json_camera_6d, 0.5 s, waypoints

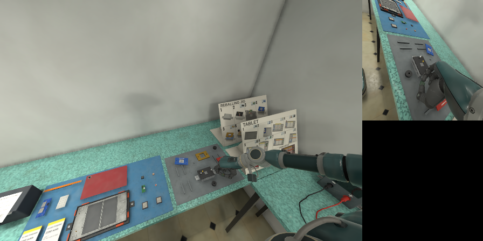R 217 289 636, -7 84 55, -88 -31 37, 3, tips 18 33 106, 19 59 109, 7 45 64, -10 42 58, -22 41 53. Base. Camera 652, 0 -80 -60
{"arm": {"position": [0.217, 0.289, 0.636], "rotation": [-0.476, 0.452, -0.754, -0.877, -0.313, 0.366], "gripper": 0.003, "thumb": [0.018, 0.033, 0.106], "index": [0.019, 0.059, 0.109], "middle": [0.007, 0.045, 0.064], "ring": [-0.010, 0.042, 0.058], "little": [-0.022, 0.041, 0.053]}, "base": [0.000, 0.000, 0.000]}

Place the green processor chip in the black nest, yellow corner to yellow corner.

{"arm": {"position": [0.193, 0.277, 0.637], "rotation": [0.149, 0.520, -0.841, -0.988, 0.056, -0.141], "gripper": 0.000, "thumb": [0.017, 0.035, 0.105], "index": [0.019, 0.054, 0.106], "middle": [0.007, 0.045, 0.064], "ring": [-0.010, 0.041, 0.058], "little": [-0.021, 0.041, 0.053]}, "base": [0.000, 0.000, 0.000]}
